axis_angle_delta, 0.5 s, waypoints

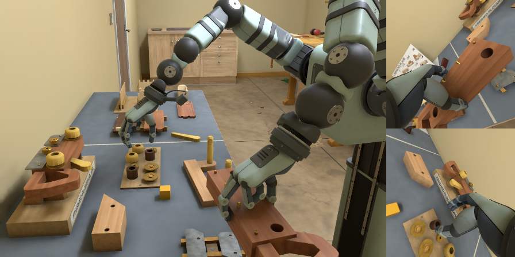R 619 -86 993, 0 0 -100, 98 22 0, 50, tips 13 8 105, 20 71 105, 5 70 105, -8 33 55. L 472 315 1026, 1 1 -100, -100 -5 -1, 66, tips 13 -1 104, 20 -80 105, 5 -80 105, -9 -36 47. Base. Camera 675 746 1357, -22 -90 -37, -97 24 0

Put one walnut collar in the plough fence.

right position: 2.7 -3.0 -5.3; rotation: -0.02 -0.06 1.00 3.0; gripper: 5.0; thumb: 0.0 0.0 0.0; index: 0.0 0.1 0.0; middle: 0.1 0.0 0.0; ring: 0.0 0.0 0.1
left position: 0.0 -0.1 0.1; gripper: 5.1; thumb: 0.3 -4.2 -0.8; index: -0.1 2.1 0.0; middle: -0.1 2.1 -0.3; ring: 0.0 0.0 0.0
base: 0.0 0.0 0.0
